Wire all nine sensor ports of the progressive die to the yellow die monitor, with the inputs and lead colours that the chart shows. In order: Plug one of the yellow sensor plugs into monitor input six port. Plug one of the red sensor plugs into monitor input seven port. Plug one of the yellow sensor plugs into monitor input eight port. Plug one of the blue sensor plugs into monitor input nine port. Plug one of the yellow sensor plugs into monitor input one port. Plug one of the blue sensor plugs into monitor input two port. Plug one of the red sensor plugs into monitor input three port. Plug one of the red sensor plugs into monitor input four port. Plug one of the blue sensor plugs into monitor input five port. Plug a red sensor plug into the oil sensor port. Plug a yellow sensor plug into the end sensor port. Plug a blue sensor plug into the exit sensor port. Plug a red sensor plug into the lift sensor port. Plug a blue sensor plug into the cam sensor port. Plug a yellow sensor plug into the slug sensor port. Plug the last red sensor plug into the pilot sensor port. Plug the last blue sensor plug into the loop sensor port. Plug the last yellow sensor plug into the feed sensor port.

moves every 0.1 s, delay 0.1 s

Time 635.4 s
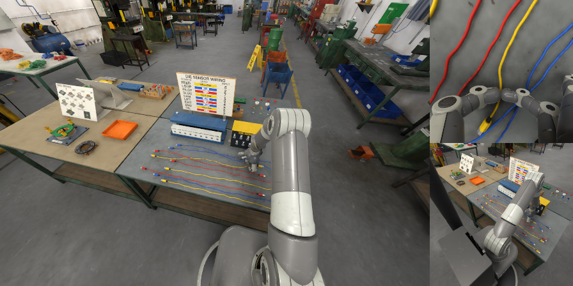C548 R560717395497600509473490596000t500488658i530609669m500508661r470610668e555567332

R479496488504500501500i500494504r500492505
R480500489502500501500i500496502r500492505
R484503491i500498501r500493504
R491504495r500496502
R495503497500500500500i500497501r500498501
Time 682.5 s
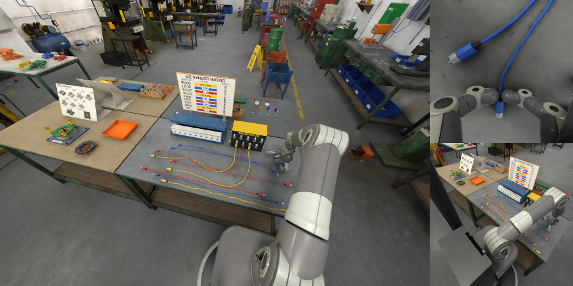C548 R618720398501600501472500596002t500485655i530621660m500510657r470621660e589584330

R500497498i500492506r500491507
R499493498i500492506m500490496r500490508
R498487498500499500500t500507497i500492505m500489495
R494482497501496500500t500505498i500492505m500492497r500493505
R488479494502493501500t500503499i500492505m500496498
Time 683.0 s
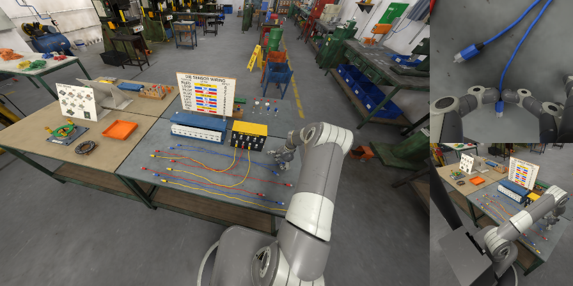C548 R617714397500600502469498595001t500485657i530609668m500509659r470608670e588579328

R482481493503490501500t500504499i500492505m500495498
R477486492505487502500t500505498i500492505m500493497
R474491492506485502500t500506497i500491504m500491496
R473494493506484503500t500507496i500492504m500490494
R473495496506484504500t500508496m500488494
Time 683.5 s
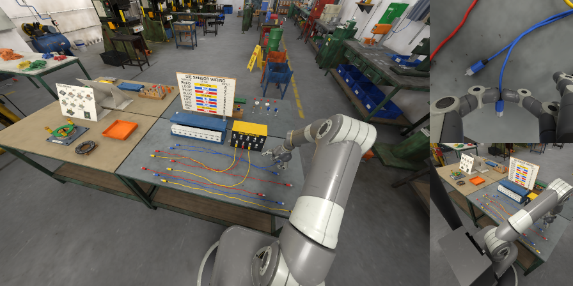C547 R604707393496599511446488584001t500485657i530597675m500510659r470607671e589567320

R474496498505484504500t500509496m500487493
R475496501505484505500
R475497504505483505500t500509495
R477497507505483505500
R477497510505484506500
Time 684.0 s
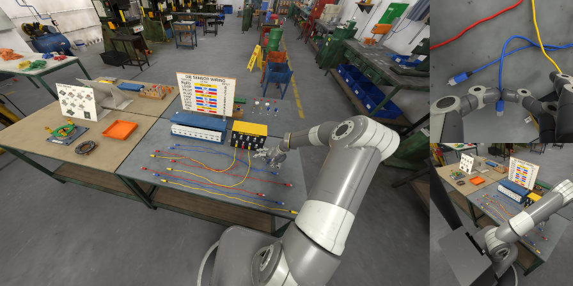C548 R590705394483597517424476561000t500486658i530594676m500509659r470607671e596566315

R478496513504484506500
R479497515504484506500
R480497518504484507500
R481498520503485507500
R485502521502487506500
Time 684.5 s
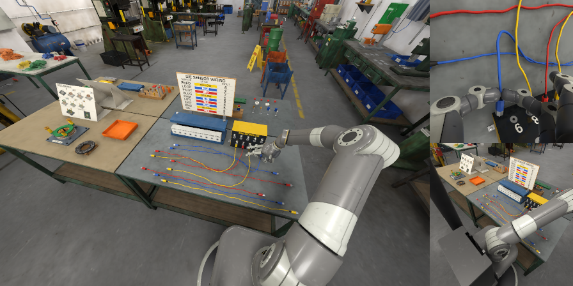C547 R578703403467593517413463533000t500486658i530594676m500509659r470607671e603576316

R488507521502490504500
R493511519502493503500
R498513515
R501513511500499501500t500506497m500490495
R501509507t500504498i500499500m500494497
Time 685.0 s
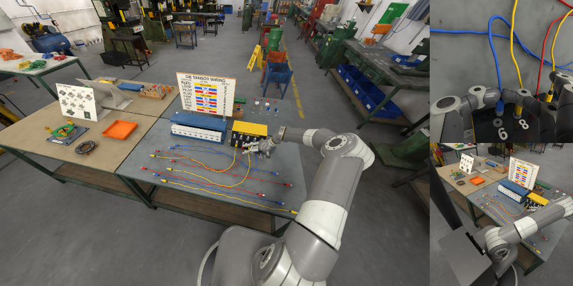C548 R575709413460591514412458522000t500486658i530594676m500510660r470607671e603589323

R501506503
R501502501
Ri500501500
hold
hold
R501497505503502500500
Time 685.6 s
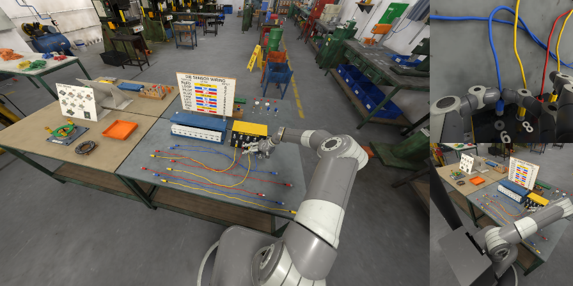C548 R575711414460591514412458522001t500486658i530595676m500510660r470607671e603591323

R502495510505503500500
R503496509
R502499506
R501500506
R501500506
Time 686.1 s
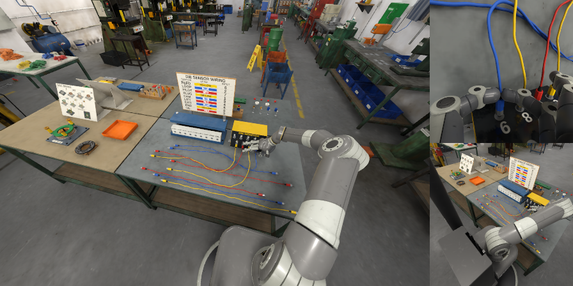C548 R576709418461590519413457523001t500486658i530594676m500510660r470607671e603591323

R501500505
R502499505t500505497m500492496
R503498506t500506497m500491495
R503498507t500507496m500489494
R503498508t500508495m500488493
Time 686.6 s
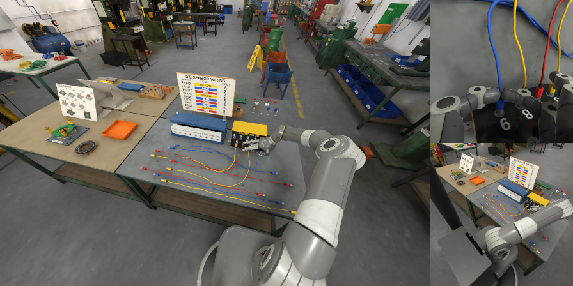C547 R577709420461590518413457523000t500486658i530594676m500510660r470607671e603593325

R503499509t500509495m500487492
Rm500486492
hold
R501498503t500506497i500502499m500490495r500501499
R501498501t500504498i500505497m500494497r500503498
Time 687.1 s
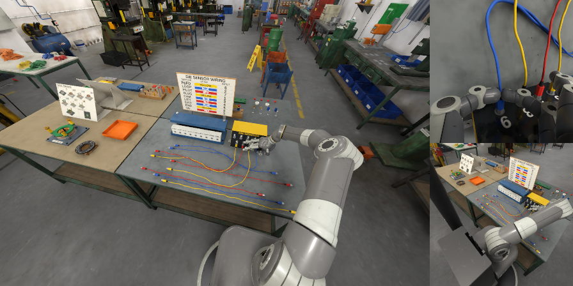C547 R577709421461590519413457523000t500486658i530595676m500509660r470607671e603593325

R500499499t500503499i500510495m500495498r500507495
R500499498i500512493r500509493
R500499498t500504498i500511494r500508494
hold
Ri500501499r500504497
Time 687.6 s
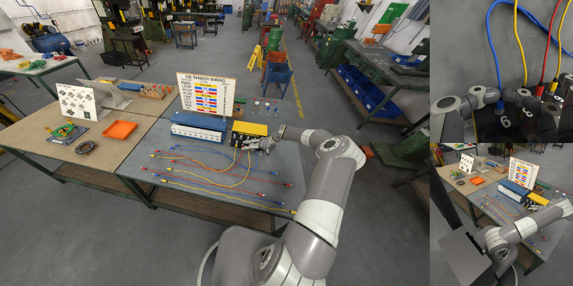C548 R577709420461590519413457523000t500486658i530610668m500510660r470613667e603592324

Ri500498501
Rr500502498
Rt500501499i500503498m500498498r500505496
Rt500496499i500511493m500505499
Rt500492501i500513491m500509500r500513489
Rt500492501i500512490m500509501
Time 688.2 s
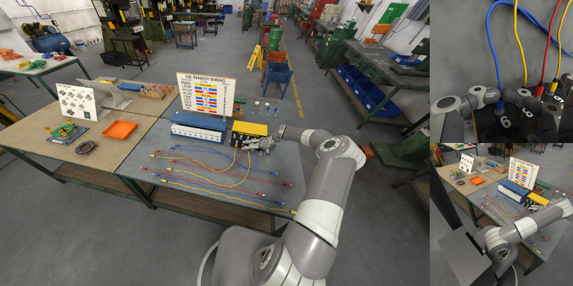C548 R577709420461590519413457523004t500485658i530615665m500512659r470615666e603592324

Rt500495500i500507494
Rr500505496
Rr500505496
hold
R499497498
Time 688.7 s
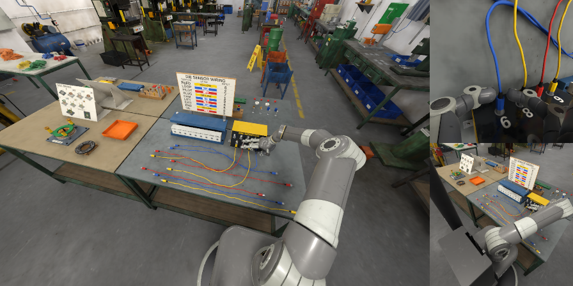C548 R577709420461590519413457523017t500479658i530625657m500519661r470624658e603592324

R499494495499500499500
R498488491498500497500
R497483487497500496500
R498481481495501494500
R500482475493504493500
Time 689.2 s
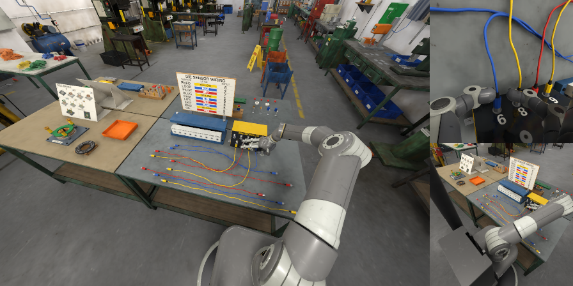C548 R576703415465592516411462525017t500479658i530624657m500519661r470623658e600581322

R504487470494508494500
R509493465495512495500
R513498462496515496500
R514500462497517497500
R515502462497518497500
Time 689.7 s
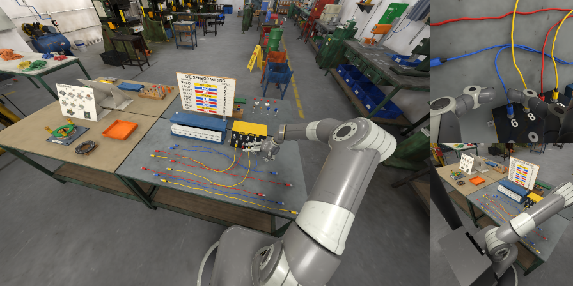C548 R581698396478597513415474546017t500479658i530624657m500519661r470623658e595564313

R515502461497518497500
R515502461497518497500
R515502461497518497500
R515503462497518498500
R515503462497518498500
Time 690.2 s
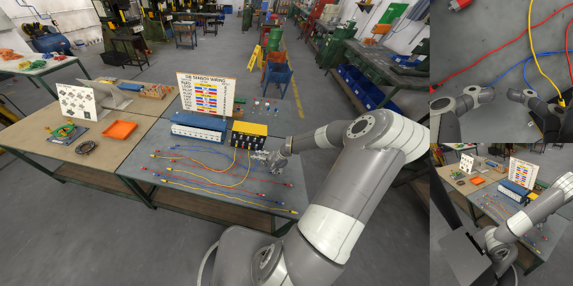C548 R589700375488598515436480574017t500479658i530624657m500519661r470623658e591552305

R516502461496518498500
R515502462496518498500
R515502462496518498500
R515503462496518498500
R515503462496518499500
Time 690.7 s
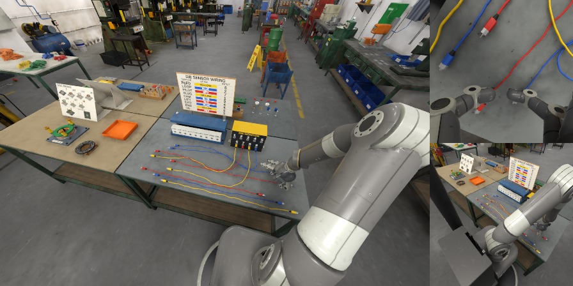C548 R598701354496599512465487593017t500479658i530624657m500519661r470623658e586545300

R515502462496518499500
R516502462496518499500
R516502462496518500500
R516503462496518500500
R516503463496518500500
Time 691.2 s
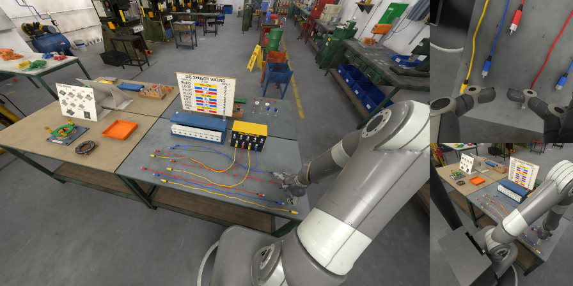C548 R606702332500600506500494600017t500479658i530624657m500519661r470623658e587542295

R513502467496516500500
R511501472497513500500
R508501480498509500500
R506501487498506500500
R502501494
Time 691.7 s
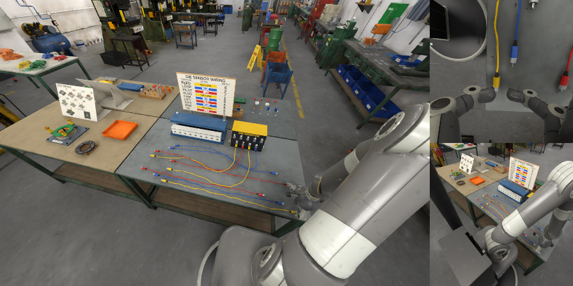C547 R612703317500600502525498597017t500479658i530624657m500519661r470623658e588542292

hold
R500500500
hold
R500501500
R498506500
R495513501
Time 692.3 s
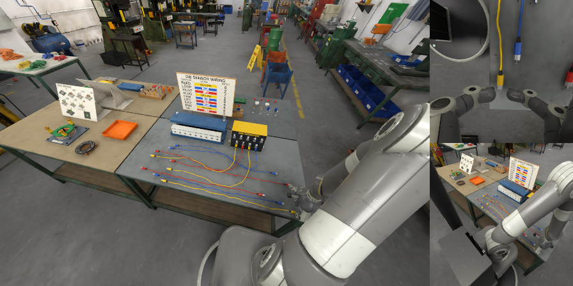C548 R613704316500600501526499597017t500479658i530624657m500519661r470623658e589542293

R492521502499500501500
R491527502
R493526502500499500500
R496522501
R498515500
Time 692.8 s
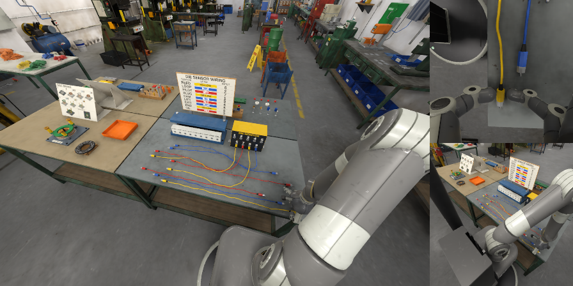C548 R609716317499600499525501597017t500479658i530624657m500519661r470623658e594552302

R499509499
R500504500
Rm500501500
hold
hold
Rt500504501m500497501
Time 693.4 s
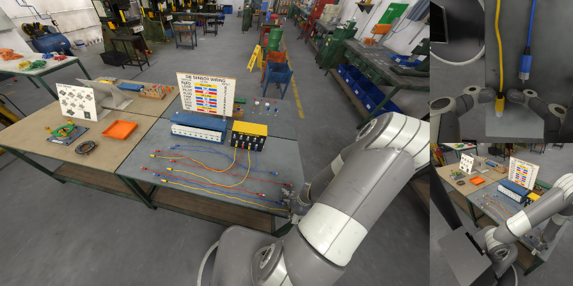C547 R609720317500600500525500597017t500479657i530624657m500519659r470623658e595554303

Rm500496501
Rt500504501m500496501
Rt500504501m500496501
Rm500496500
Rt500503500m500496500
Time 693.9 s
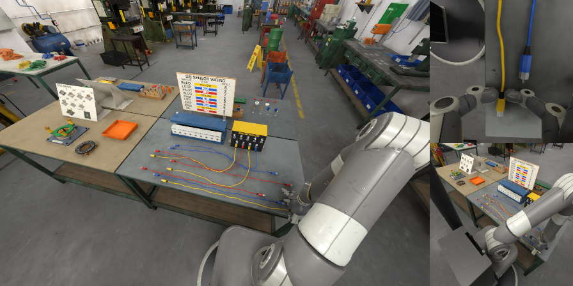C547 R609719317500600500525500597006t500484658i530624657m500514660r470623658e595553303

Rt500499500m500500501
Rt500501499i500497502m500496498r500499500
Rt500505497i500493506m500491495r500496503
Rt500507496i500492506m500488493r500493506
Rt500508496i500492506m500488493r500492507
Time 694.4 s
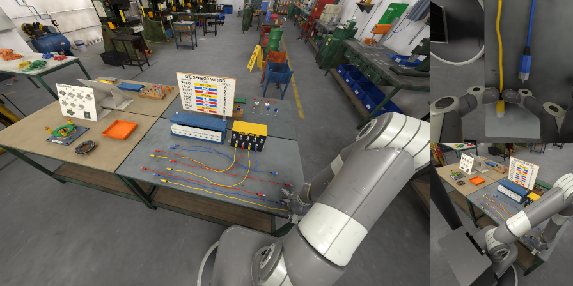C548 R609720318500600501525499597002t500485656i530620661m500510658r470620662e595554303

R499499498i500492506m500488494r500491507
R499495498i500492506r500491507
R498488501499499501500i500492505r500491506
R496482505499498500500t500508497i500492505
R490477512500495500500t500507497i500492505m500490495r500496502
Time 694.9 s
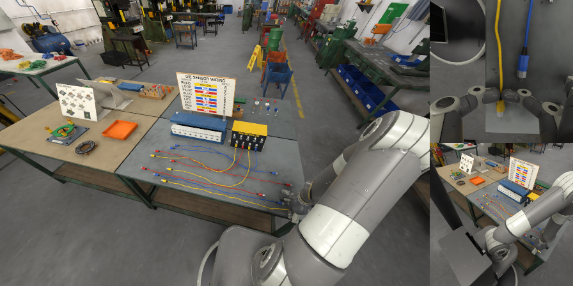C547 R608715318500600501524499597001t500486657i530609668m500510659r470608670e592549301

R483477521502491500500t500504498i500492505m500494497r500493504
R477480529503487499500t500504499i500492505m500495498r500492504
R472485536504484499500i500491504r500493504
R469488540505482500500t500504498i500493503r500495503
R469490540505482500500m500493497r500495502
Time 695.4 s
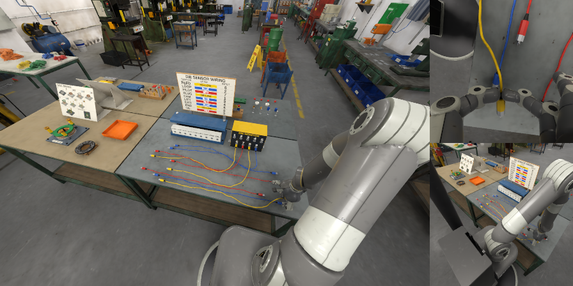C548 R595705335500600507498493600002t500486658i530596675m500511660r470600674e581543300

R469491539505482501500t500505497m500491496r500497501
R469491541505482501500t500506497m500490495
R469491540506482501500t500507496m500489494r500498500
R469491540506482502500t500508495m500487493
R470490540505482502500t500509495m500486492
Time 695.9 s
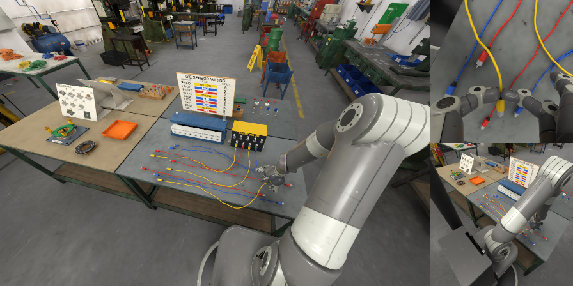C548 R578700358495599516464483592000t500486658i530595676m500510660r470594676e576543303

R470491541505482503500
R469491541505482503500
R470491540505483503500t500509495
R470491540505483504500
R470491541505482504500e509515513
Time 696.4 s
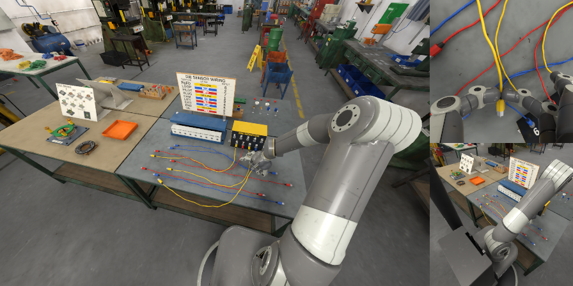C548 R561694381484597521436474573000t500486658i530595676m500510660r470594676e580548308

R470491541505482504500
R469491541504482504500t500508496i500499501m500488494r500500501
R470491541504483504500t500509495m500487492
R470491541504483505500m500486492
R471491541503483505500
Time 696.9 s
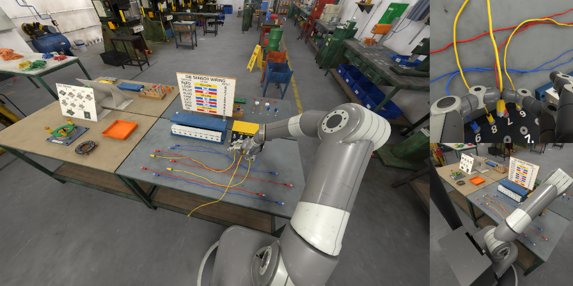C548 R543689403470593519418464545000t500487658i530595676m500510660r470594677e583560318

R473493540503483505500
R477499536502486504500
R484505531502490503500
R491510524501494502500
R497513516501498501500
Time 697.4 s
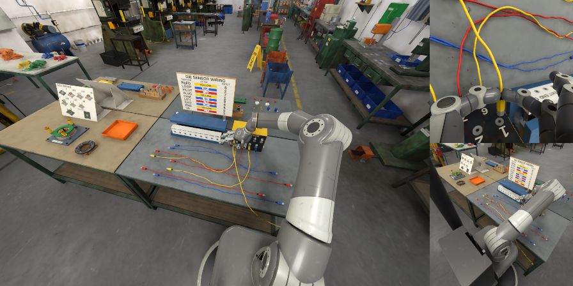C548 R533690421460591513412458524000t500486658i530594677m500510660r470594677e582577330

R500512510501499501500
R501508506
R501504503
R501500501501501500500
hold
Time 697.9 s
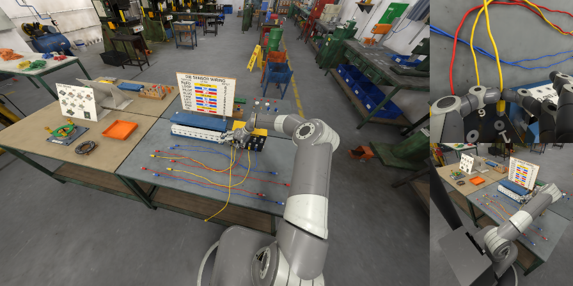C548 R533694425459590514412457523000t500487658i530594677m500510660r470594677e582582332

hold
Rt500507496m500490494
Rt500504498i500499500m500494497
hold
hold
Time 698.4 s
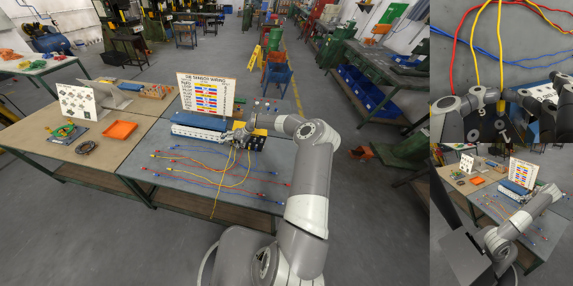C548 R533694425460590514413457523001t500486658i530593677m500510660r470594677e582581332

Ri500501500
hold
hold
hold
hold
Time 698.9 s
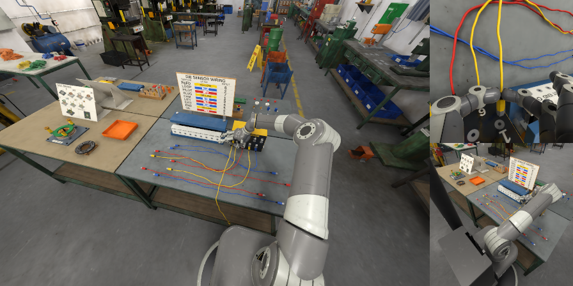C548 R533694425460590514413457523001t500486658i530594677m500510660r470594677e582581332

hold
hold
hold
hold
hold
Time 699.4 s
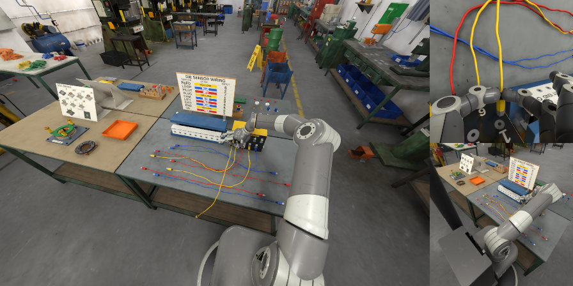C548 R533694425460590514413457523001t500486658i530594677m500510660r470594677e582581332

hold
hold
hold
hold
hold
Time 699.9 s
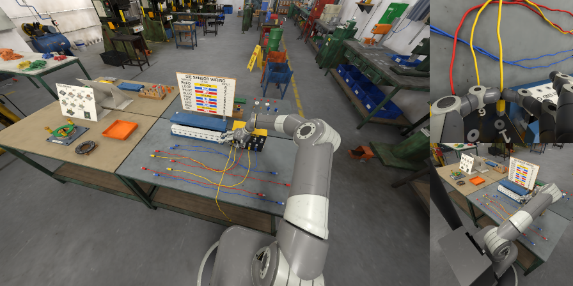C548 R533694425460590514413457523001t500486658i530594677m500510660r470594677e582581332

hold
hold
R503498505499500500500
R505497509
R504498509
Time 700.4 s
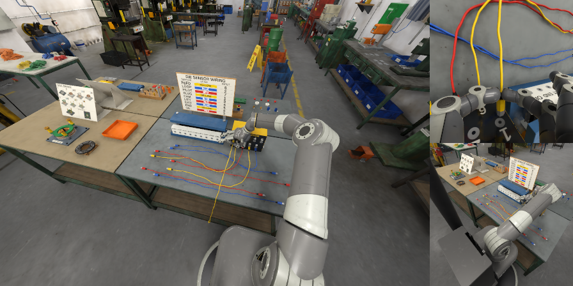C548 R534693427460590513413457523001t500486658i530594677m500510660r470594677e581583333

R502500506
R501500505
R501499506500500499500
R501499505
R501499505t500505497m500492496
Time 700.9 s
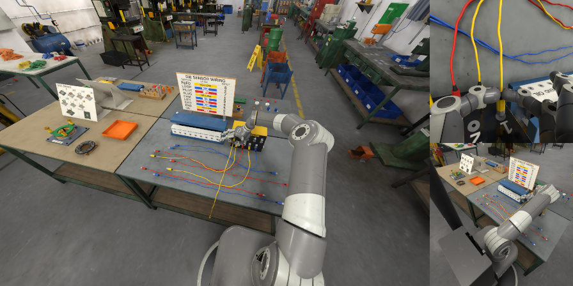C547 R535693430460591513412458524001t500486658i530594677m500510660r470594677e580585335

R502498506t500506496m500491495
R503497508t500507496m500489494
R503498508t500508495m500488493
R503499509t500509495m500487492
Rm500486491
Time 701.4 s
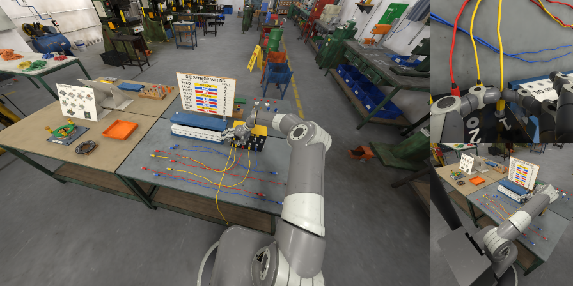C547 R535692432460591513412458524000t500486658i530594677m500510660r470594677e579586336

Rm500487492
R501498502t500506497i500503498m500490495r500503498
R501498500t500504498i500507496m500494497r500507496
R500499499i500511494m500495497r500512494
R500499498i500512494r500512493
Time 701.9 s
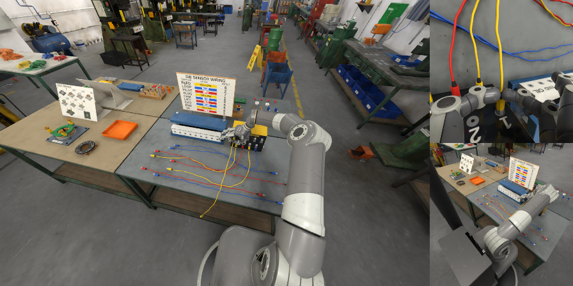C548 R535692431460591513412458524001t500486658i530601673m500510660r470601673e579585335

R500499498i500510494r500510494
Ri500505497r500505497
R500500499i500499500m500494497r500500501
Ri500495503r500494504
Rt500504498i500492505m500493497r500493504
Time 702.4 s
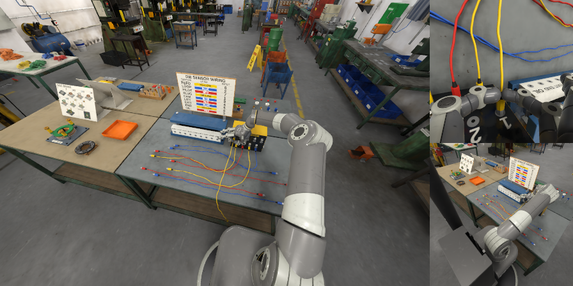C548 R535692431460591513412458523000t500487658i530607669m500510660r470608670e579585335

Ri500493504m500492496
Rt500505497i500492504m500491495r500494503
Rt500506497m500490495r500494503
Rt500506496m500490494
Rt500507496m500489494
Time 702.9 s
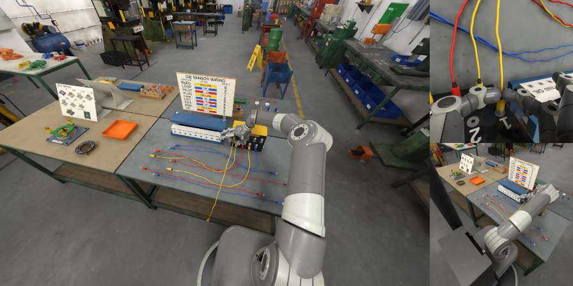C548 R535692431460591513412458523000t500487658i530598675m500510660r470599675e579585335

Rt500508496i500501500m500488493
Rt500508495r500501500
Rm500487492
Rt500509495i500499500m500486492r500499500
Ri500498501m500485491
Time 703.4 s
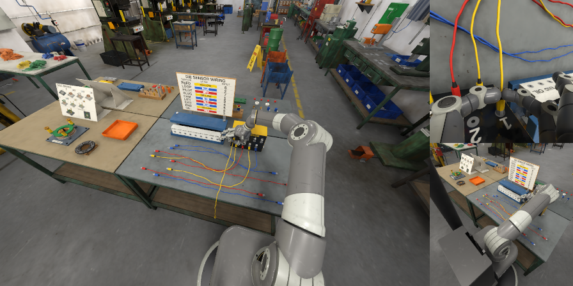C548 R535692431460591513412458523000t500487658i530598675m500510661r470598675e579585335

Ri500497501r500497501
hold
hold
hold
hold
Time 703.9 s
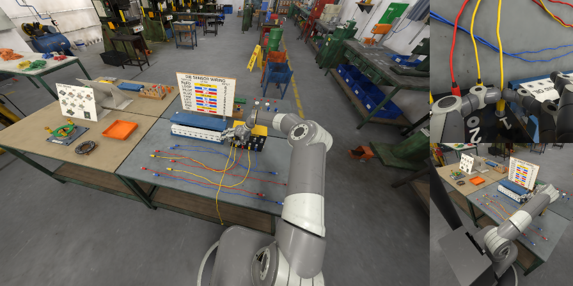C548 R535692431460591513412458523000t500487658i530595676m500510661r470596676e579585335

hold
hold
hold
hold
hold
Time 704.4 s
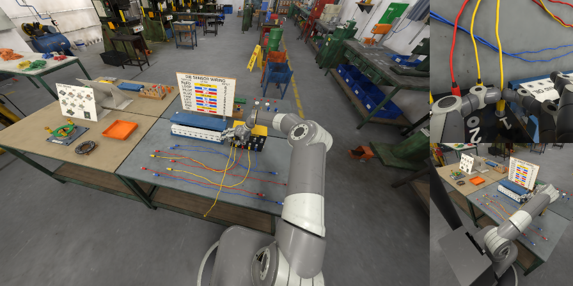C548 R535692431460591513412458523000t500487658i530595676m500510661r470596676e579585335

hold
hold
hold
hold
hold
